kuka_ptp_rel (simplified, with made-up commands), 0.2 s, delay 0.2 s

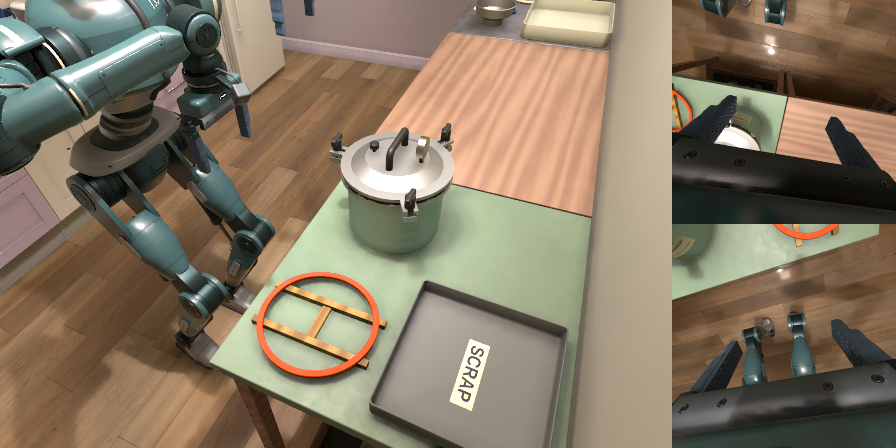R joints 102 37 -86 111 -77 96 -105, 400 -117 1035, 0 0 -100, 0 -100 0, 110. L joints -20 133 43 117 133 -85 49, 347 232 1134, 0 0 -100, 0 100 0, 110. Torso joints 376. Base. Camera 911 -603 1486, -37 61 -70, 88 47 -5

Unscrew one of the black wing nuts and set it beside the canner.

R: PTP_REL {A1 -0.19, A2 -0.18, A3 -0.14, A4 -0.61, A5 -0.12, A6 -0.03, A7 -0.45}
L: PTP_REL {A1 -0.54, A2 0.28, A3 -0.06, A4 -0.51, A5 -0.08, A6 0.13, A7 -0.31}
SET_base({forward 9.1, left 0.0, turn_left 0.05})
